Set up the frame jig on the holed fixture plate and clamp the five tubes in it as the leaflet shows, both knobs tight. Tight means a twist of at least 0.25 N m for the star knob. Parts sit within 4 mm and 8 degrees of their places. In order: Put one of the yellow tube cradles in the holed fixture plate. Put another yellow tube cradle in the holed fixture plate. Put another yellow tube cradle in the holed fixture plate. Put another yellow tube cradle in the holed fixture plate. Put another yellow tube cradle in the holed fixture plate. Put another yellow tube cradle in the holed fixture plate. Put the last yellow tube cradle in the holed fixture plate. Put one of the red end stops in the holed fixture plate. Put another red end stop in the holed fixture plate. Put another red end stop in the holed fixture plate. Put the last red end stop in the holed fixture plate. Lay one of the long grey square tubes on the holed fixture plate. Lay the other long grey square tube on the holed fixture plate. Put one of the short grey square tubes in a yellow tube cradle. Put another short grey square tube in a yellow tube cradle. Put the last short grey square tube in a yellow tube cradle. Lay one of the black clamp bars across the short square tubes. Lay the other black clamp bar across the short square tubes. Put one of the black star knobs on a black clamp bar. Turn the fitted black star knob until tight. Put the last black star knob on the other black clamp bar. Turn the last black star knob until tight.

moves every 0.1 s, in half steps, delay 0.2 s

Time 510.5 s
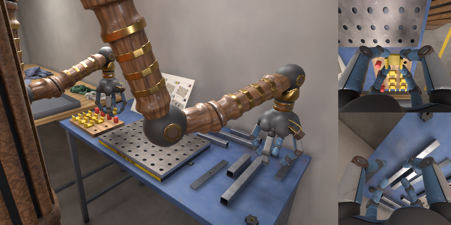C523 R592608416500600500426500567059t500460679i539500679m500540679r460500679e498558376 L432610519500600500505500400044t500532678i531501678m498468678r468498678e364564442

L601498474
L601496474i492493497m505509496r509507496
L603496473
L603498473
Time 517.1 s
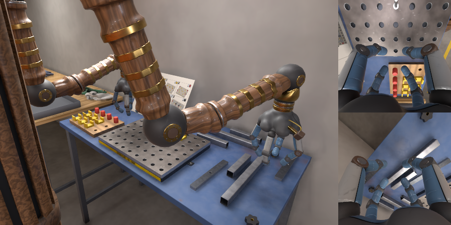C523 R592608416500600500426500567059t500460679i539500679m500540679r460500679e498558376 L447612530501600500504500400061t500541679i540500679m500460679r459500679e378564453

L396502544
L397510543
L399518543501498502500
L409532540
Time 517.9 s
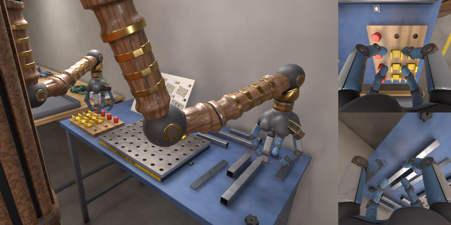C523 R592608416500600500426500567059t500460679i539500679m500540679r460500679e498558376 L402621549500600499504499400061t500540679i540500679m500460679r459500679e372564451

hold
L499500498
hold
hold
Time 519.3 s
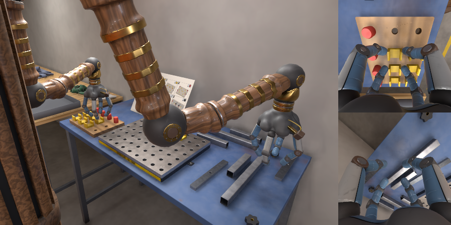C523 R592608416500600500426500567059t500460679i539500679m500540679r460500679e498558376 L401629550500600500504500400061t500540679i540500679m500460679r459500679e371564450

L498530499
L498526499
L498516499
hold
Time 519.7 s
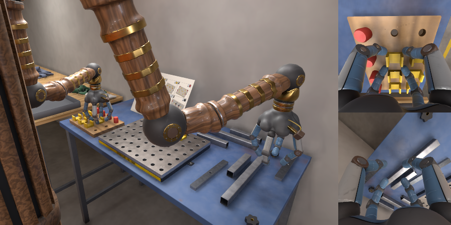C523 R592608416500600500426500567059t500460679i539500679m500540679r460500679e498558376 L401636550500600499504499400061t500540679i540500679m500460679r459500679e371564450

hold
Lt500496500i497500500m500503500r502500500
Lt500494500i495500500m500505500r504500500
Lt500494500i495500500m500505500r504500500
Lt500494500i495500500m500505500r505500500
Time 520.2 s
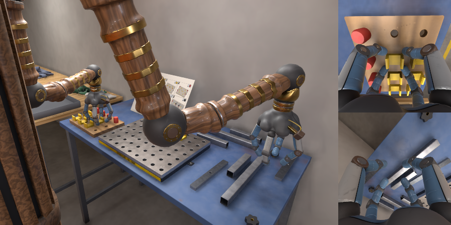C523 R592608416500600500426500567059t500460679i539500679m500540679r460500679e498558376 L401637550500600500504500400058t500538679i539500679m500461679r461500679e371564450

Lt500499499i495500500m500505500r505500500
Li499500500m500505500r505500500
Lt500496499i497499499m500502499r501500499
Lt500492498i493499497m501506497r505500497
L499500498t500490497i488499495m501510495r509500496
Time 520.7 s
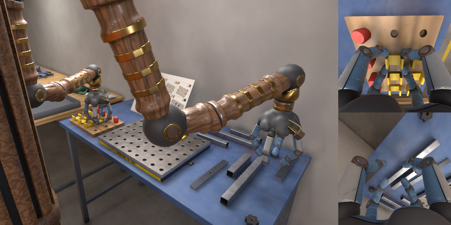C523 R592608416500600500426500567059t500460679i539500679m500540679r460500679e498558376 L400637550500600500504500400049t500535679i534501680m500466680r466500679e371564450

Lt500490496i487499494m501512495r512501495
L498496501
L498482501i490497496r511503496
L499468498
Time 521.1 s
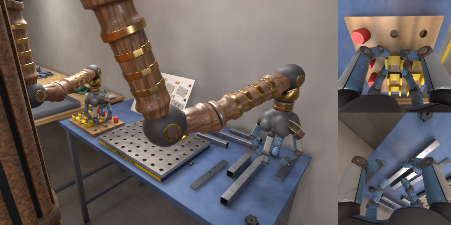C523 R592608416500600500426500567059t500460679i539500679m500540679r460500679e498558376 L401637550500600500504500400043t500531679i531502678m498468678r467498678e371564450

L508458490
L519456479
L538462457i491496496m504509496r511505495
L556472438
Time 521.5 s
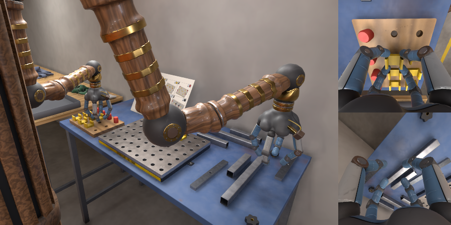C523 R592608417500600500426500567059t500460679i539500679m500540679r460500679e498558376 L402630549500600500504500400043t500531679i531502678m498469678r467498678e371564449

L568484427
L571492424i491495496r511506495
L571494424e480498485
L571496424
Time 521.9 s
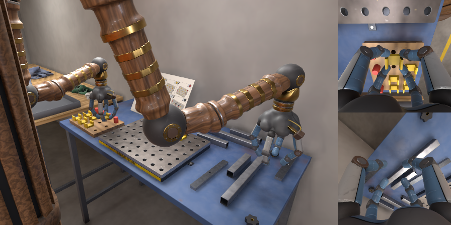C523 R592608416500600500426500567059t500460679i539500679m500540679r460500679e498558376 L415625535499600500504500400043t500531679i531502678m498468678r467498678e367564443

L569500422
L569498424
L571498424
L569500424i491494497m505510496r510507496
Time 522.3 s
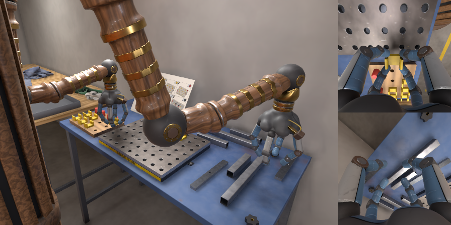C523 R592608416500600500426500567059t500460679i539500679m500540679r460500679e498558376 L431625518499600500504500400043t500531679i531502678m498468678r467499678e363564440

L569500424
L569498424
L569498424
L571498424
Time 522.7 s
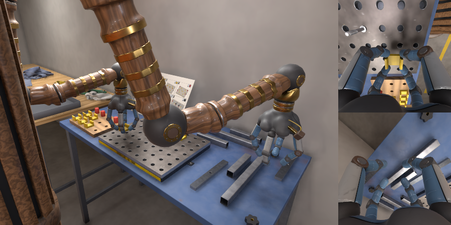C523 R592608416500600500426500567059t500460679i539500679m500540679r460500679e498558376 L450625498499600500504500400044t500531679i531501679m498468678r467499678e364564440

L571496424i490494495r511507495
L569498424
L569498424499498498500
L567500425
